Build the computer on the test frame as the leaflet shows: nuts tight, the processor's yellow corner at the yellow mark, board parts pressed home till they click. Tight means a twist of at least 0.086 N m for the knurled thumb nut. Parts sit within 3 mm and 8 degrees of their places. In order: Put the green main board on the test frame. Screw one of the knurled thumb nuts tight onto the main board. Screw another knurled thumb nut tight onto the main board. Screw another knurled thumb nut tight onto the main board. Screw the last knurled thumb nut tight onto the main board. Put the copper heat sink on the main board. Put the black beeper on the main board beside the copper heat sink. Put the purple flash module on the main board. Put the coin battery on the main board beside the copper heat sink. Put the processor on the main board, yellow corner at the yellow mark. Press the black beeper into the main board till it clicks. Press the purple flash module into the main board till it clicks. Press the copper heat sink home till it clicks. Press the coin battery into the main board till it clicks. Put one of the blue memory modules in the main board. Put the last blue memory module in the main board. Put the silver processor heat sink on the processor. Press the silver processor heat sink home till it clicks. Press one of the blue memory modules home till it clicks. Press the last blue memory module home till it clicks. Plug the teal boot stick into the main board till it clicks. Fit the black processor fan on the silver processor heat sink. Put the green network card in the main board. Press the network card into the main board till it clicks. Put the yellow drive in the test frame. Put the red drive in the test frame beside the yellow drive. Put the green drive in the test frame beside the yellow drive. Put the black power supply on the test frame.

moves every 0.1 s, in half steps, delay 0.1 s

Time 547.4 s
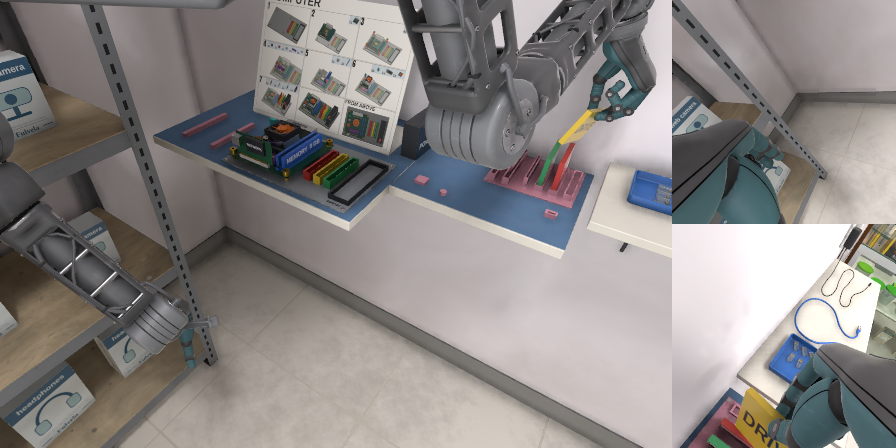C540 R617575424481595525589527463002t518539623i519559626m505554624r490543556e544553359 L427682376500600500534500406096t515512623i521394624m504394625r487393622e387558360

R408496511499434496500t499526487i501480491m500488493
R404498512499430496500t498524489i501481492m500489494e475508429
R404500512502428494500t496521491i501486495m498490495
R404500512503428495500t496519492i501488495m499491495
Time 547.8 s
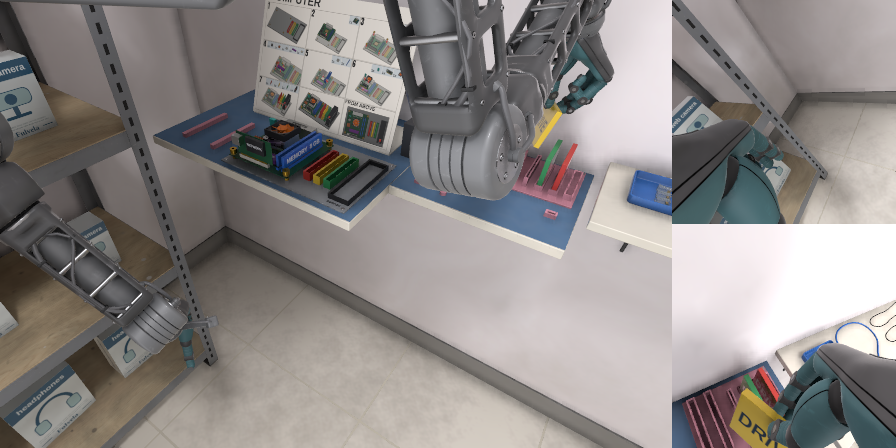C540 R597575426476596513597523509004t517538624i522558625m507555625r490543556e538555345 L427682376500600500534500406096t515512623i521394624m504394625r487393622e387558360

R401500513503430497500t497517493i500489496m499491495
R401498513503430497500t498515494i499491497m499491495
R401498513505430497500
R402500511505430497500t500518493m499489494
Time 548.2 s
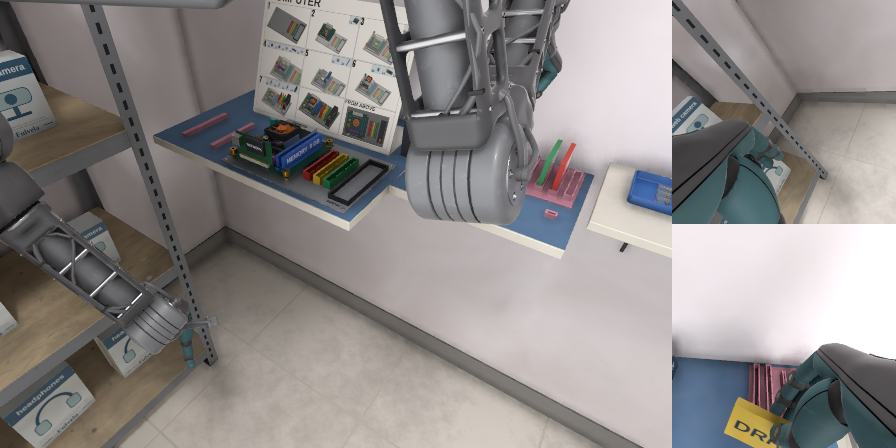C540 R576575429476597503581519556004t515537624i523556625m506557626r490543556e536554333 L427682376500600500534500406096t515512623i521394624m504394625r487393622e387558360

R402500511507428498500t500521492i499490496m499488494
R404500512506428500500t501523490i498489495m499487493e522482464
R404500512506430500500
R402500511506430500500
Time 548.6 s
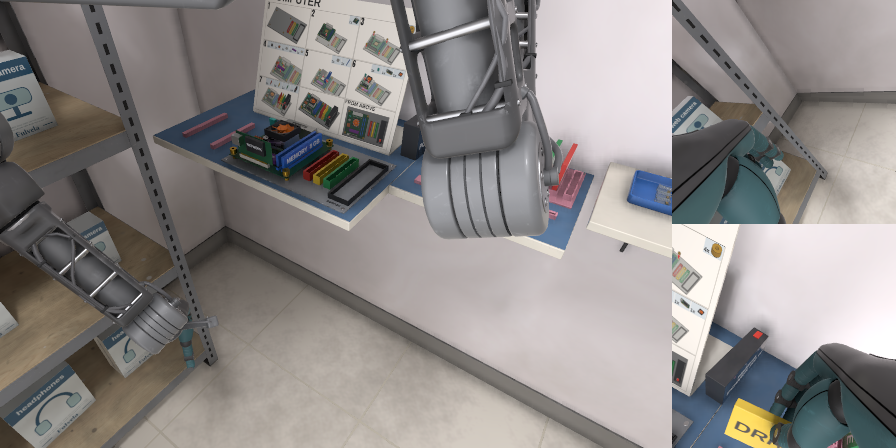C540 R555575431478598495543514589004t515537624i523556625m506557625r490543556e539551326 L427682376500600500534500406096t515512623i521394624m504394625r487393622e387558360

R401498513506430502500t501524489i498488495m499486492
R402500511506430502500t502527488i498487495m499485492
R403500514508430502500i498486494
R401508513507430504500
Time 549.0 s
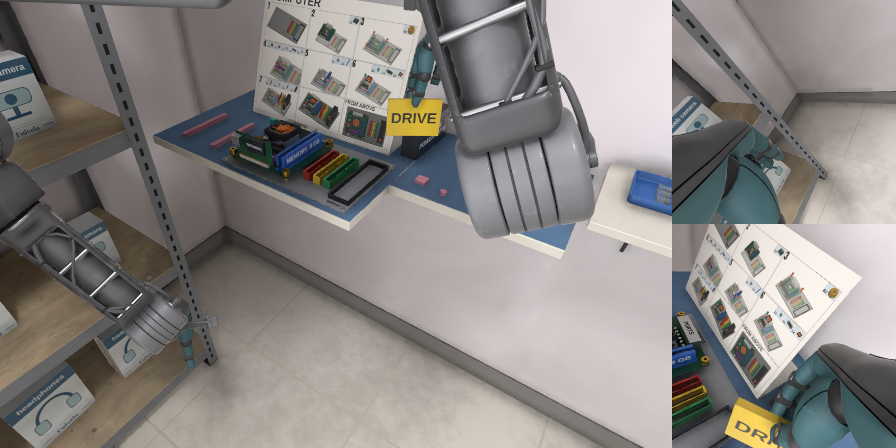C540 R534575433483598489493510599004t515538624i523556625m507556625r490543556e546548327 L427682376500600500534500406096t515512623i521394624m504394625r487393622e387558360

R401520513505430503500t501526489i499488495
R402540511505430505500t501524490m498486493e519504546
R402558511505430505500t501522491i498490496m498487493e507510552
R411568510505436505500t501521492i498492497e498512553
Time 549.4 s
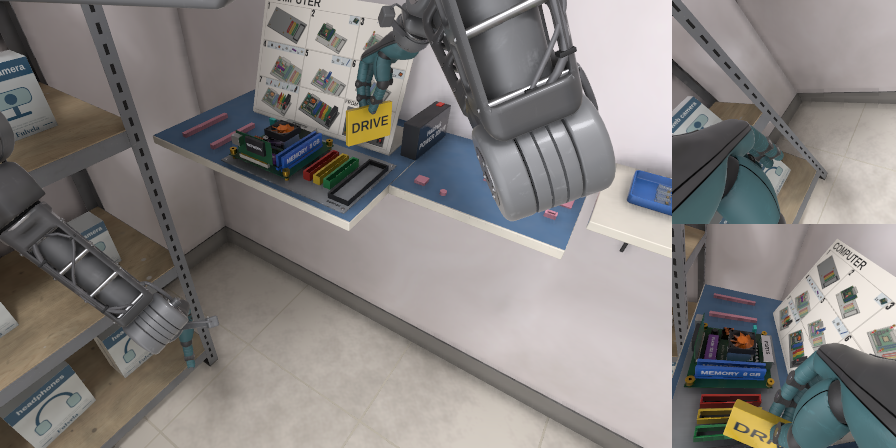C540 R514583435487598485445506584004t515537624i524556625m508557626r490543556e550549336 L427682376500600500534500406096t515512623i521394624m504394625r487393622e387558360

R425566509503446505500t501519493i498493497m498488494e494512552
R447550507503462505500t501517493m498489494
R465530505501476502500t500516494
R485514502499488502500i499493498m498490495
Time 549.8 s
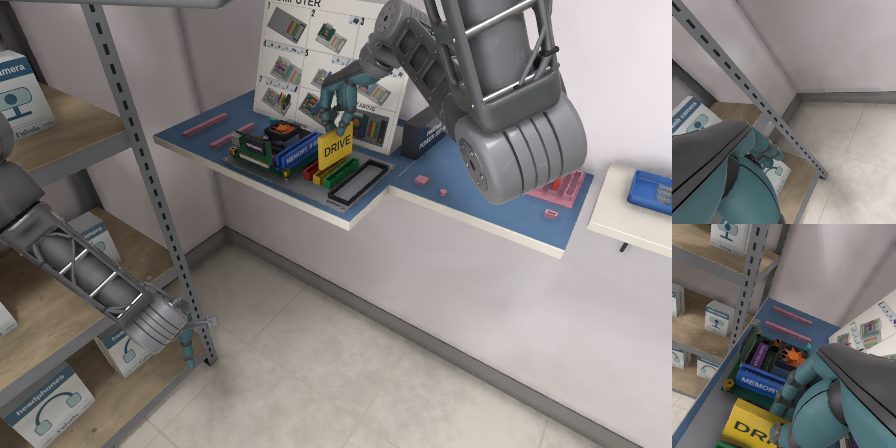C540 R502593436489598483423502564004t515537624i523556625m507557625r490543556e549551344 L427682376500600500534500406096t515512623i521394624m504394625r487393622e387558360

R498504501500496500500t501521491i498491496m498488493
Rt502525490i498489496m498486493
Rt502524490
Rt503527488i498488495m500485492
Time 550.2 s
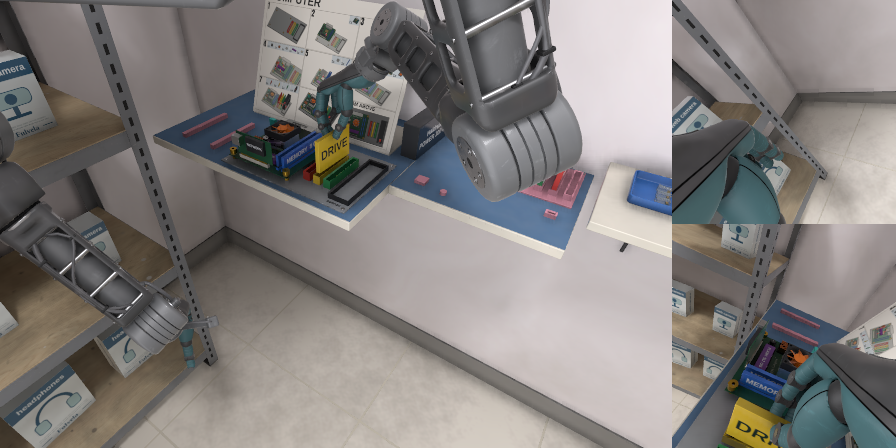C540 R501594436490598483422502562004t515537624i523557625m504556625r490543556e549551345 L427682376500600500534500406096t515512623i521394624m504394625r487393622e387558360

Ri498487494
Rt502525489i498488495m501487493
Rt502524490
Rt502523490i498490496
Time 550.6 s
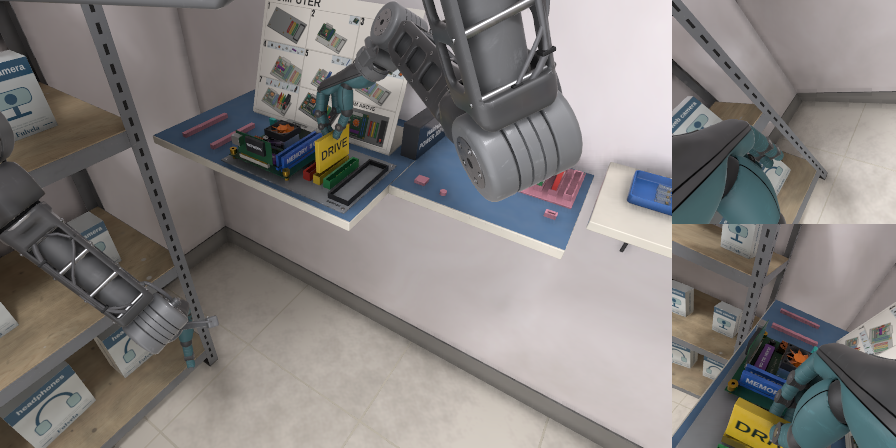C540 R501594436490598483422502562004t515537624i524556625m506556625r490543556e549551345 L427682376500600500534500406096t515512623i521394624m504394625r487393622e387558360

Rt501522491i498491496m499488493
R499500502499496502500t501520492i498492497m499489494
R497500505500488506500t501519492
R496500507500486506500
R499500504501490502500t501520492i499490496
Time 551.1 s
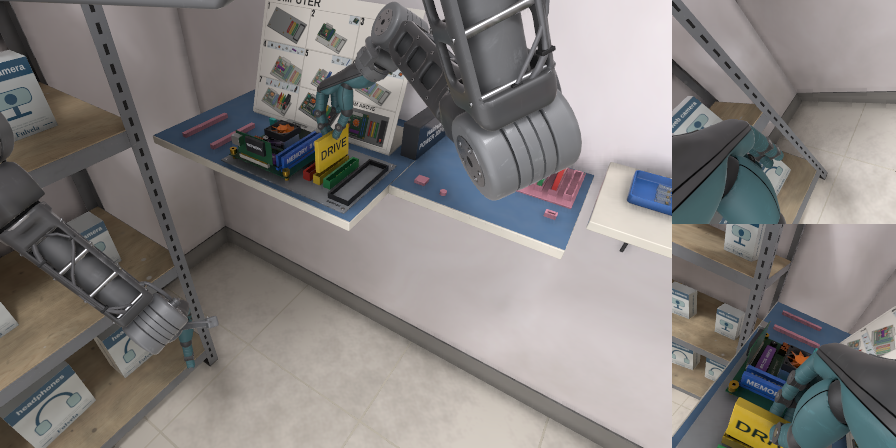C540 R501594437488598483419500558004t515537624i523557625m506556625r490543556e549551347 L427682376500600500534500406096t515512623i521394624m504394625r487393622e387558360

Rt502523490i498489495m499487493
R501500498500500500500t502525489i498488495m499486492
R500500500
R500504500500502500500t502526488i498488495m499485492
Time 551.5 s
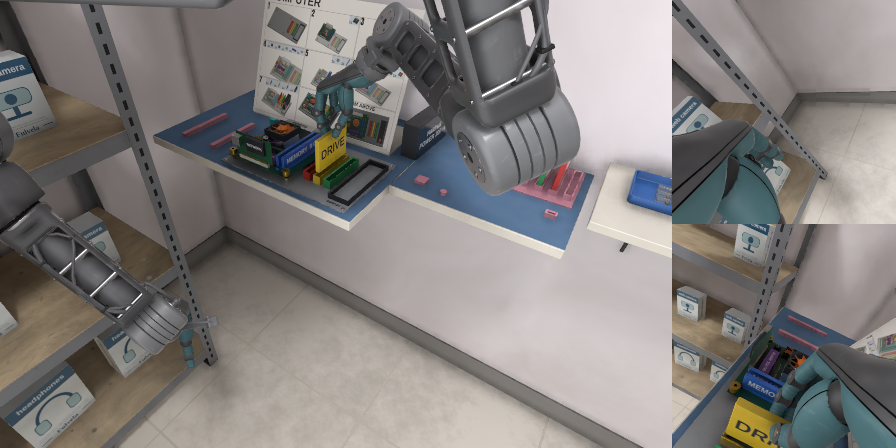C540 R501594437488598483417500556004t515537624i524556625m506556625r490543556e550551348 L427682376500600500534500406096t515512623i521394624m504394625r487393622e387558360

R500508500502504501500t502527488
R500512500t502526488
R500510500m499486492
R499510502t502525489
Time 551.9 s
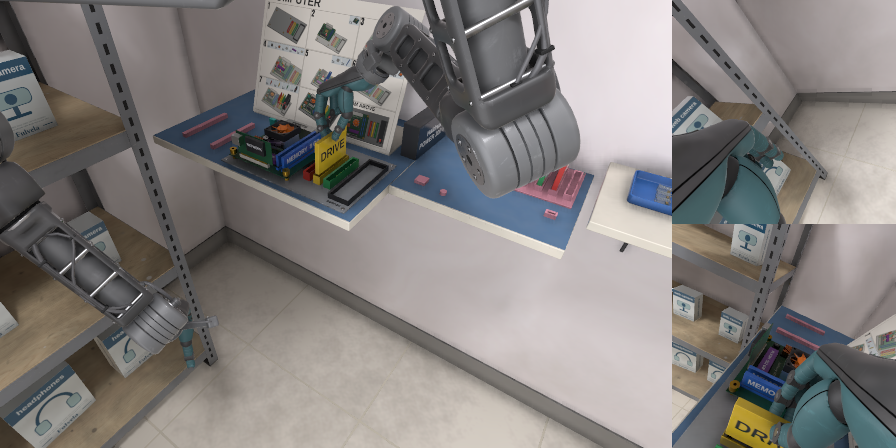C540 R501596437487598484418499557004t515537624i524556625m506556625r490543556e549551347 L427682376500600500534500406096t515512623i521394624m504394625r487393622e387558360

R500510500
R500508500t502523490i497489496m498486493
Ri498490496m498487493
Rt502522491
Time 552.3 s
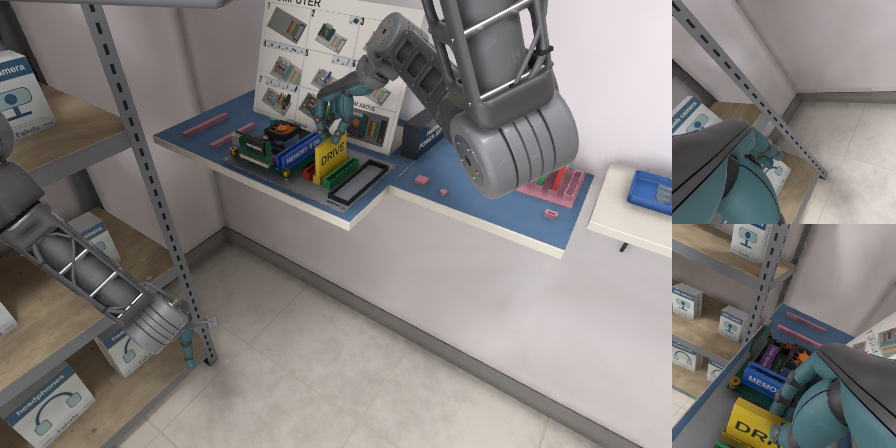C540 R501598437487598484418499557004t515537624i523556625m506556625r490543556e549551346 L427682376500600500534500406096t515512623i521394624m504394625r487393622e387558360

hold
hold
R500502500
R500506500
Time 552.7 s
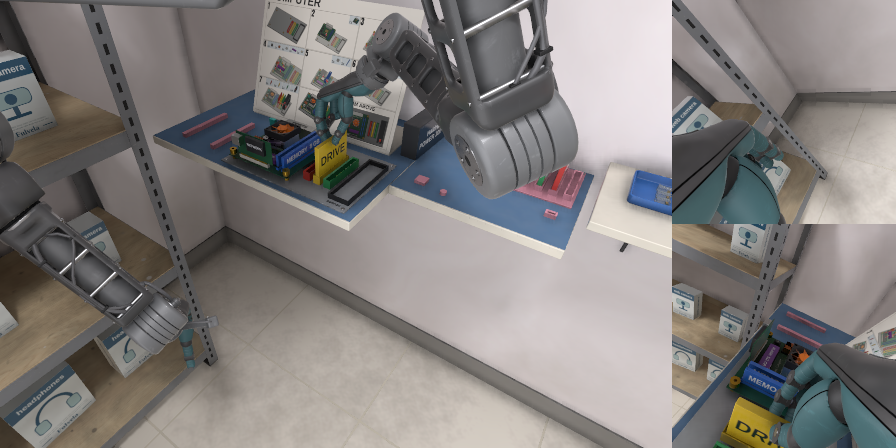C540 R501598437487598484418499557004t515537624i524556625m505556625r490543556e549551347 L427682376500600500534500406096t515512623i521394624m504394625r487393622e387558360

R500516500
R500524500
R500518500
hold
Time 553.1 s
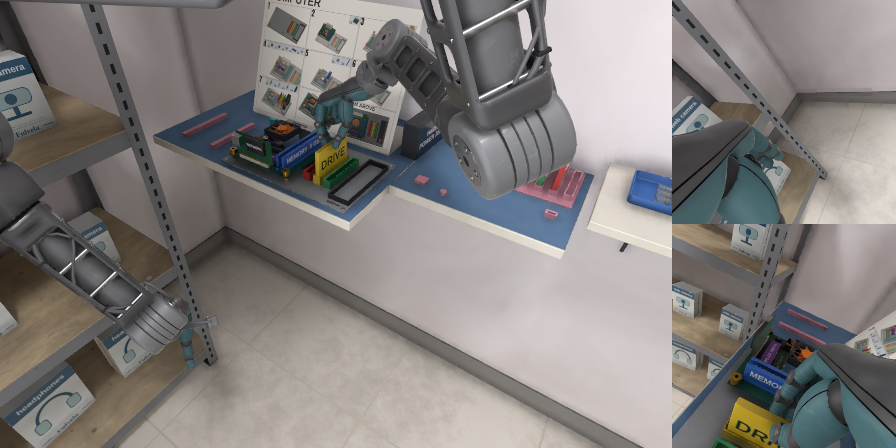C540 R501601437487598484418499557004t515537624i524556625m505556625r490543556e548551347 L427682376500600500534500406096t515512623i521394624m504394625r487393622e387558360

hold
R501502498t501512496i499495498m500493497
R501500498t499500500i500499500m500499500
Rt500498500i500502500m500502500
R501500498t500496500i500504500m500504500
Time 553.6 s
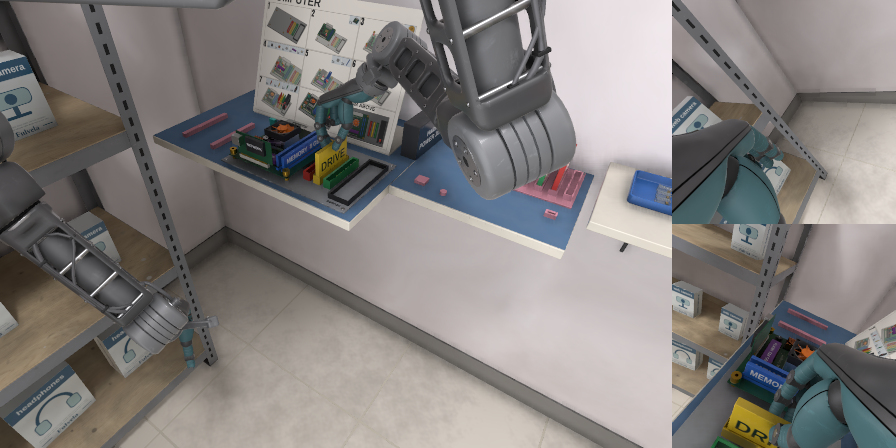C540 R501601437487598484418499557007t515535624i524557625m505557626r490543556e548551346 L427682376500600500534500406096t515512623i521394624m504394625r487393622e387558360

R500490500
R500478500
R500468500m500502500r500498504
R500466500i500501500r500497506
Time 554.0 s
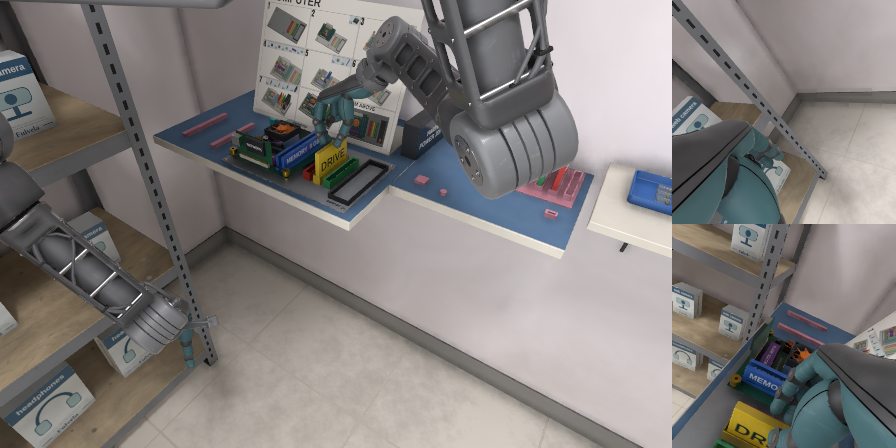C540 R501597437487598484418499557013t515533624i524560625m505561625r490543556e549551346 L427682376500600500534500406096t515512623i521394624m504394625r487393622e387558360

R500478500m501501500r500498508
Rt500499500i499501500
Rr500500504
hold
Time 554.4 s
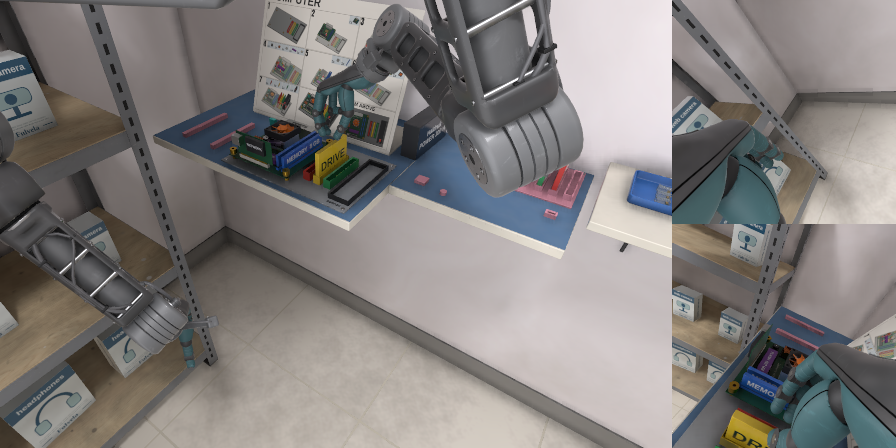C540 R501594437487598484418499557015t515532624i524561625m506561625r490540565e550551347 L427682376500600500534500406096t515512623i521394624m504394625r487393622e387558360

R502498501i500501500m500501500r500500502
R513492499
R525486498502500499500e508496492
R551482495503500497500e519490484
R572484492505500495500
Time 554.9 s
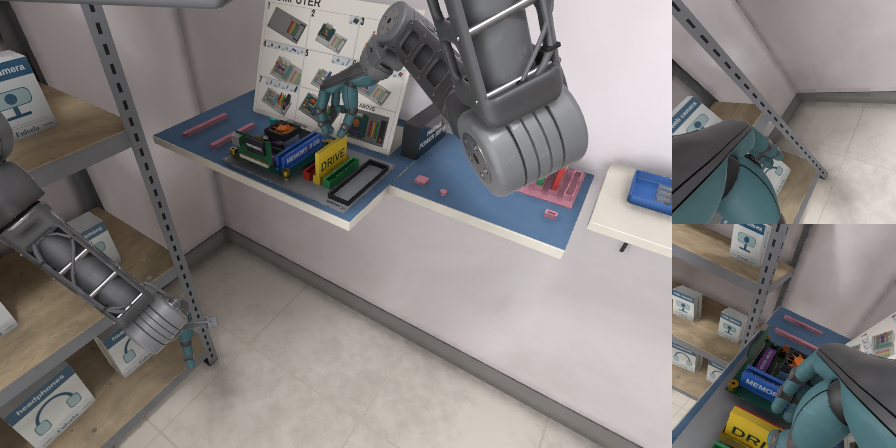C540 R504592437488598485418499557016t515532624i524562625m506562625r490540566e552550345 L427682376500600500534500406096t515512623i521394624m504394625r487393622e387558360

R596490490505500495500
R608496491508500494500
R612500490508500494500
R613500488508500494500
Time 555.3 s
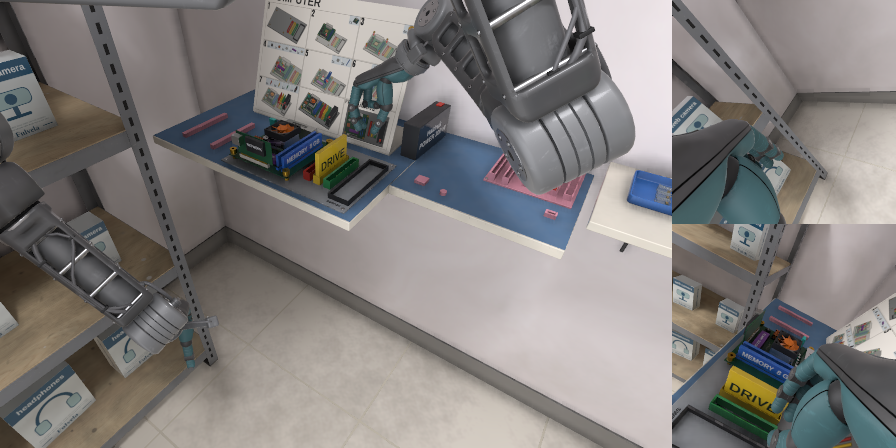C540 R525590435492599490418499557016t515532624i524562625m506562625r490540566e561543339 L427682376500600500534500406096t515512623i521394624m504394625r487393622e387558360

R613500488508500494500e526474478
R612500490508500494500e522478481
R610500490508500494500e520478487
R612500490508500494500
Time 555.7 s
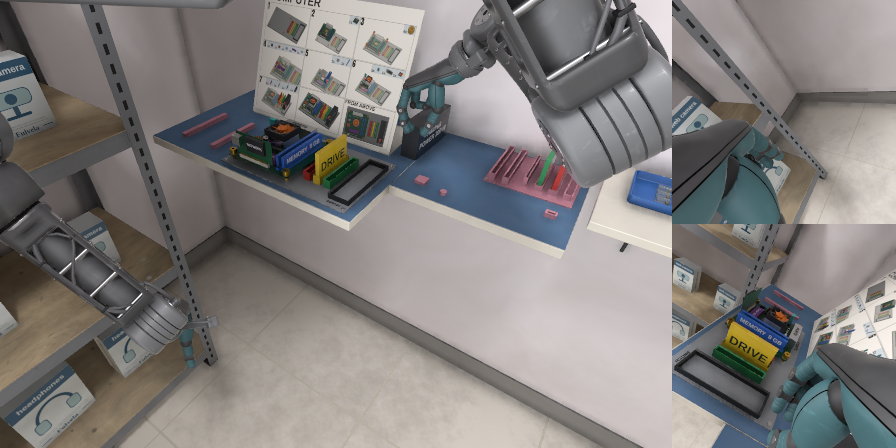C540 R548590433496600496418499557016t515532624i524562625m506562625r490540566e566538335 L427682376500600500534500406096t515512623i521394624m504394625r487393622e387558360

R613500488506500493500
R613500488506500493500
R612500490508500494500
R610500490508500494500
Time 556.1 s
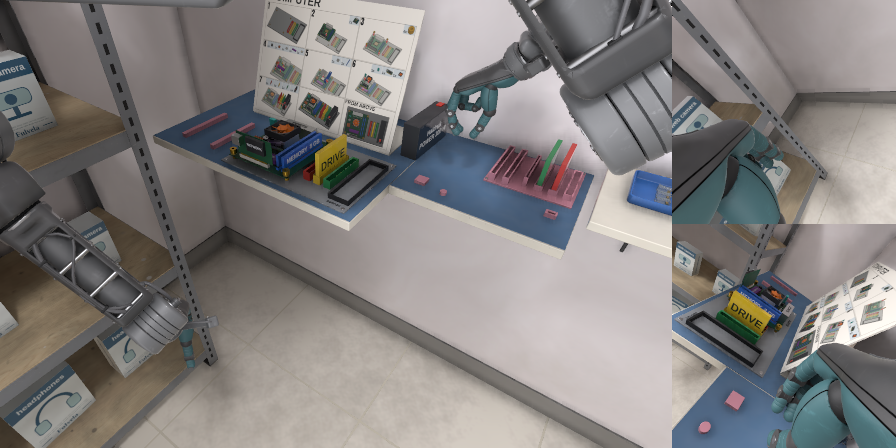C540 R572590431500600501418499557016t515532624i524562625m506562625r490540566e570534334 L427682376500600500534500406096t515512623i521394624m504394625r487393622e387558360

R610500490508500494500
R612500490508498494500
R613500488508498494500
R610500490508500492500
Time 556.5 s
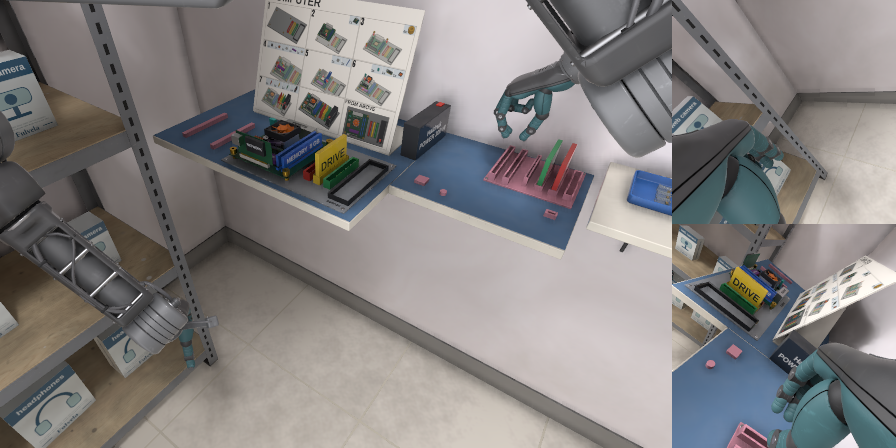C540 R595590429503600507418499557016t515532624i524562625m506562625r490540566e574531338 L427682376500600500534500406096t515512623i521394624m504394625r487393622e387558360

R600508491506500493500
R585516491505500495500
R560520493503500495500
R536518495
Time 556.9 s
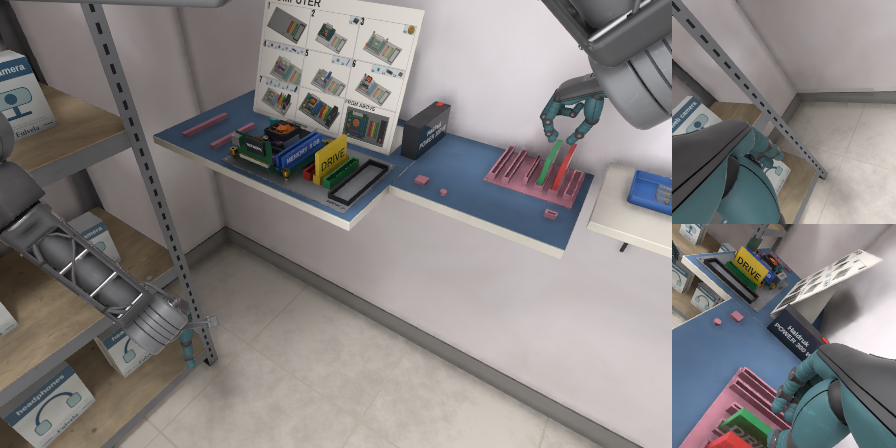C540 R615592427507599512418499557016t515532624i524562625m506562625r490540566e578528345 L427682376500600500534500406096t515512623i521394624m504394625r487393622e387558360

R517512498501500498500
hold
hold
hold
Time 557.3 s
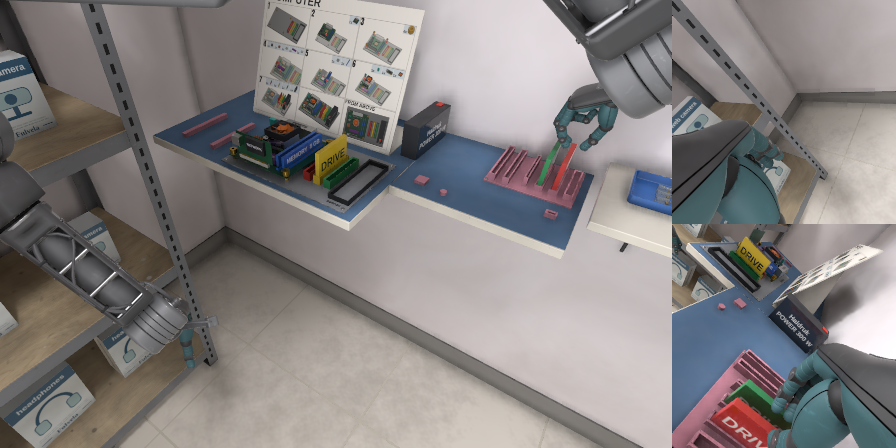C540 R619594427508599512417500556016t515532624i524562625m506562625r490540566e578528347 L427682376500600500534500406096t515512623i521394624m504394625r487393622e387558360

R499514502500502500500
R499526504
R497532503
R499528502
